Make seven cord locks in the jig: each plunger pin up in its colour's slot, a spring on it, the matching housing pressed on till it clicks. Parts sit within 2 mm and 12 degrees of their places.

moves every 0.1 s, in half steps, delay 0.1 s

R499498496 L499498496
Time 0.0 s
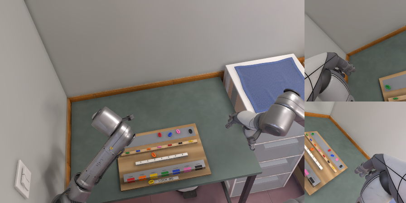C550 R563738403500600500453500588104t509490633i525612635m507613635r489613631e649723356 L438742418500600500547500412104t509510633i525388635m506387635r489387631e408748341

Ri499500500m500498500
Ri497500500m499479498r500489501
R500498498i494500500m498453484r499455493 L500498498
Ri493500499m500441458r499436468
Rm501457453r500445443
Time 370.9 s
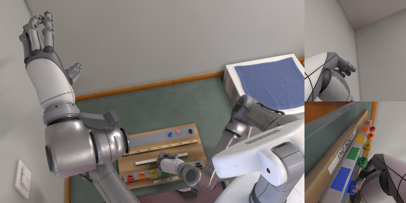C550 R495799421500550587400500501002t518538622i519564624m507547580r489544571e577738432 L446595370496517598537592486104t509510633i525388635m506387635r489387631e441685356

Rt500504500i500496500
Rt501505500i501495500
Rt501505500i501494500
Rt501505500i501494499
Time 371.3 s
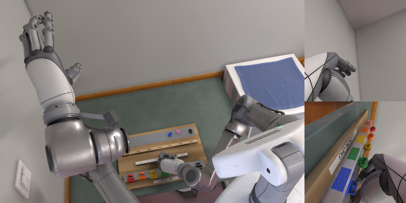C550 R495799421500550586400500501000t518542622i520560624m507547580r489544571e577738432 L446595370496517598537592486104t509510633i525388635m506387635r489387631e441685356

Rt500503499i500497498
Rt501509497i501491496m500500498r500500498
Rt502514493i503486492m500500496r500500497
Rt501511495i502489495r500500497
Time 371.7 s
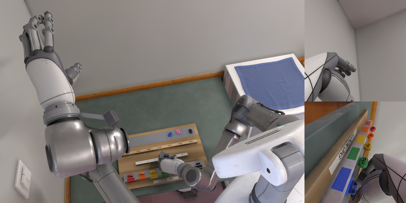C550 R495799421500550586400500501000t519544622i520556623m507547578r489544569e577738432 L446595370496517598537592486104t509510633i525388635m506387635r489387631e441685356

Rt501511495i502491495m500500497r500500497
Rt501512495i502491495m500500497r500500497
R501498498t501512495m500500497r500500497
Rt501512494i501490494m500500497r500500497
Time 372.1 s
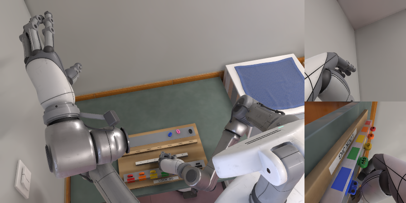C550 R495799421500550586400500501000t519545622i520555623m507547574r489544566e577738432 L446595370496517598537592486104t509510633i525388635m506387635r489387631e441685356

Rt502513494i502489493m500500497r500501497
Rt502514493m500500497r500501497
Rt502514493i503488493m500500497r500501497
Rt502514493m500501497
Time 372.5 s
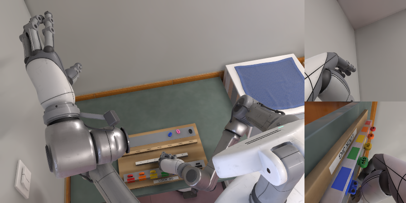C550 R495799421500550586400500501000t519545623i520555623m507547570r489545562e577738432 L446595370496517598537592486104t509510633i525388635m506387635r489387631e441685356

Rt502514493r500501498
Rt502514493m500501498
Rt502514493m500501499r500501499
Rt502514493
Rt502514493
R500496500t502514493
R500494500t502514493
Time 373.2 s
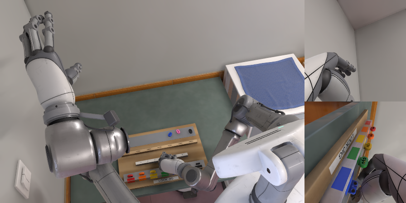C550 R495799421500550586400500501000t519544623i520555623m507549568r489546560e577738432 L446595370496517598537592486104t509510633i525388635m506387635r489387631e441685356

R500494500t502514493
R500492500t502514493
R500490500t502514493
R500490500t502514493
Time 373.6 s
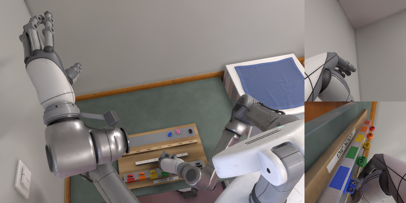C550 R495798421500550586400500501000t519545622i520555623m507549568r489546560e578738433 L446595370496517598537592486104t509510633i525388635m506387635r489387631e441685356

R501488498t502514493
R502482496t502514493e495488507
R502472494t502514493e494484510
R507472483504496500500t502514493
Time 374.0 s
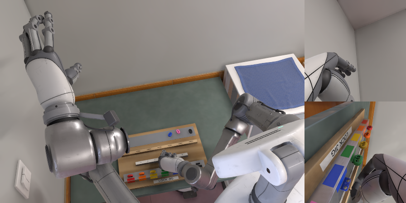C550 R495795421500550586400500501000t519545622i520555623m507549568r489546560e577735434 L446595370496517598537592486104t509510633i525388635m506387635r489387631e441685356

R517480464507490499500t502514493
R526490446511484500500t502514493
R534496434513480501500t502515493e504514491
R531498439513480501500t502517492i503486491
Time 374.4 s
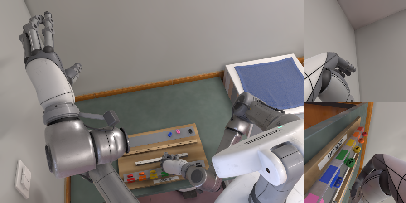C550 R499792413493545589400500492000t519545622i520555623m507549568r489546560e578737433 L446595370496517598537592486104t509510633i525388635m506387635r489387631e441685356

R521500459508486501500t502519491i503484490
R511500479t503519490i504483489
Rt502519490
Rt502519490
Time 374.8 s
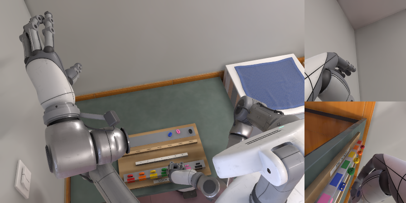C550 R502791406485541590401500484000t519545623i520555624m507549568r489546560e579739432 L446595370496517598537592486104t509510633i525388635m506387635r489387631e441685356

Rt503519490
Rt503519490
R501500498503500499500t503519490
R501502498506500500500t503519490
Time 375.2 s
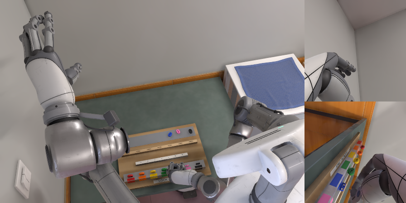C550 R502791406485541590401500484000t519545623i520555623m507549568r489546560e579739432 L446595370496517598537592486104t509510633i525388635m506387635r489387631e441685356

R502504496511500500500t503519490
R500506494515500500500t503519490
R500506494515500500500t503519490
R500504496513500501500t503519490
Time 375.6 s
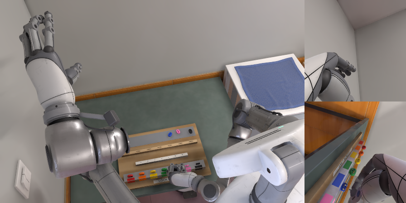C550 R502793405485532593401502484000t519545623i520555623m507549568r489546560e577742429 L446595370496517598537592486104t509510633i525388635m506387635r489387631e441685356

R502504496t503519490
R502504496t503519490
R501504498t503519490
R501504498t503519490
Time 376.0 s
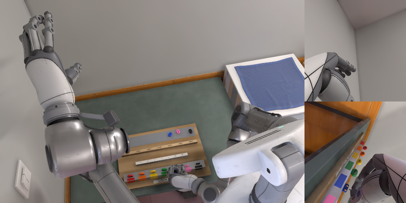C550 R502793405485530594401502484000t519545623i520555623m507549568r489546560e576743428 L446595370496517598537592486104t509510633i525388635m506387635r489387631e441685356

R501504498t503519490
Rt503519490
R501502498t503519490
Rt503519490e493496501
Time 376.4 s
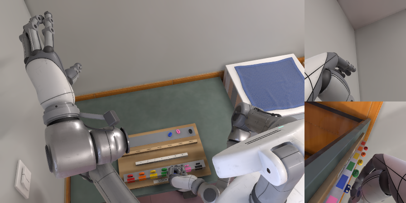C550 R502794405485530594401502484000t519545623i520555623m507549568r489546560e576743428 L446595370496517598537592486104t509510633i525388635m506387635r489387631e441685356

Rt503519490
R501500498t503519490
Rt503519490
Rt503519490
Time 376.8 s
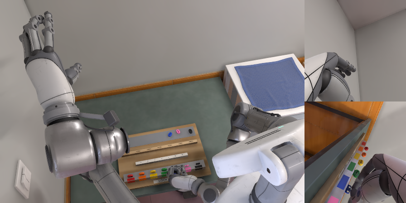C550 R502795405485530594401502484000t519545623i520555623m507549568r489546560e576743428 L446595370496517598537592486104t509510633i525388635m506387635r489387631e441685356

Rt503519490
Rt501510495i502491495
Rt500500499i500499500
Rt500499500i500501500
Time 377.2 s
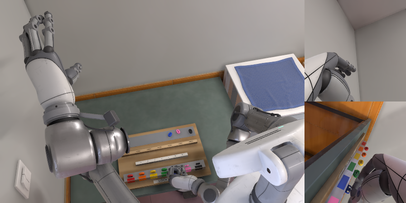C550 R502795405485530594401502484000t519545623i520555624m507549568r489546560e576743428 L446595370496517598537592486104t509510633i525388635m506387635r489387631e441685356

Rt500499500
Rt500499500i500502500
Rt499497500i499504500m500499505r500498504
Rt499495500i499506500m500499504r500499506
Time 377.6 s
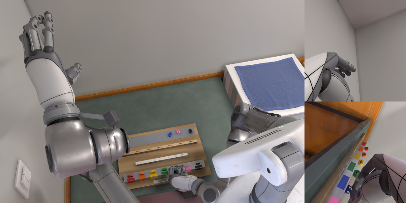C550 R502795405485530594401502484000t518543623i520558624m507549568r489546561e576743428 L446595370496517598537592486104t509510633i525388635m506387635r489387631e441685356

Rm500499508r500499507
Rm500500505r500499506
Rm500501504r500499505
R502496496m500500502r500499504
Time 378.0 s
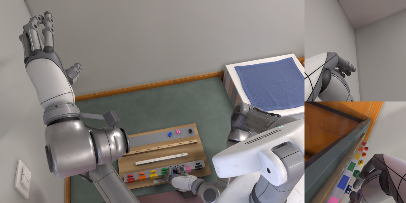C550 R502795405485530594401502484000t518539623i519563624m507548576r489544570e576743428 L446595370496517598537592486104t509510633i525388635m506387635r489387631e441685356

R502492496m500500502e509504499
R502486496t500497500i500503500m500500502e513502501
R502480496500498500500t499493500i499506500m500500502
R500480511490490498500t499490500i499509500m500500502
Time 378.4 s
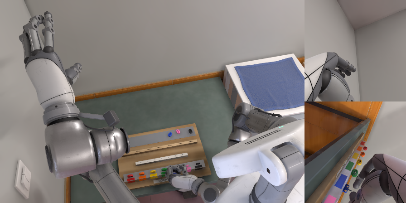C550 R502792405484531594402502482007t517535623i518567624m507548578r489544571e577743428 L446595370496517598537592486104t509510633i525388635m506387635r489387631e441685356

R498484536473480493500i499508500
R498488564458470487500m500500502
R497488581447462481500e557326593
R496490589443460477500e555312577
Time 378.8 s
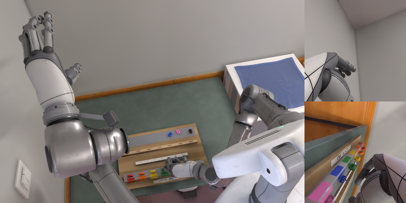C550 R500791418469559575408503460016t516529623i518573624m507547580r489544571e587720443 L446595371496517598537592486104t509510633i525388635m506387635r489387631e441685356

R495490591443460470500e555328551
R493490590445460467500e543370526
R492488589445460465500e523410514
R490490593448460459500e484446508
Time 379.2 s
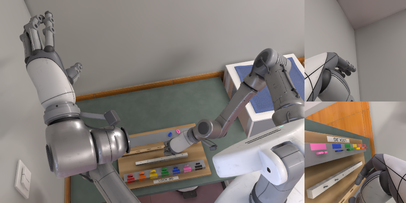C550 R499791432469585542422503437016t516528623i518573624m507547580r489544571e596692451 L446595370496517598537592486104t509510633i525388635m506387635r489387631e441685356

R490492598449460455500e441476506
R484496591454462455500e400498502
R484500582460466455500
R486512555474476468500
